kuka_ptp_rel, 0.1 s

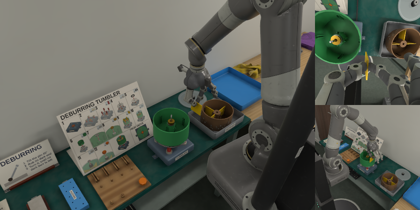R joints -6 11 -6 128 -18 47 71, 462 -21 1079, 1 -8 -100, 19 -98 8, 0, tips 0 -12 175, 30 95 176, 0 8 177, -30 96 176. Torso joints 866. Base. Camera -245 574 1812, 67 -38 -64, -49 -87 -1

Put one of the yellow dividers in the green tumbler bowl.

PTP_REL {A1 -2.49, A2 -0.16, A3 1.28, A4 0.04, A5 -0.42, A6 0.49, A7 3.79}
